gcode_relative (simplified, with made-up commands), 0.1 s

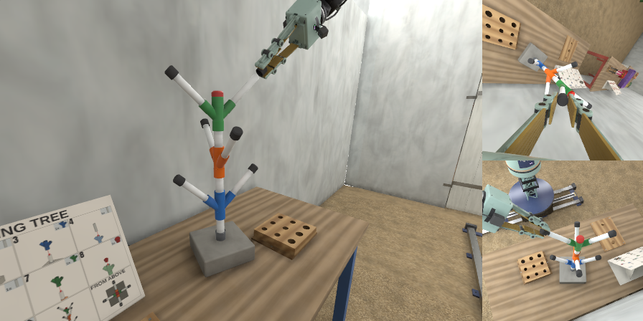R 952 -123 633, 27 67 -69, -25 74 63, 28. Camera 511 494 534, 63 -73 -27, -75 -66 1

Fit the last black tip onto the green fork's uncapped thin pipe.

G91 G1 X0.9 Y2.5 Z-2.5 A0.0 B0.0 C0.0 S0.0
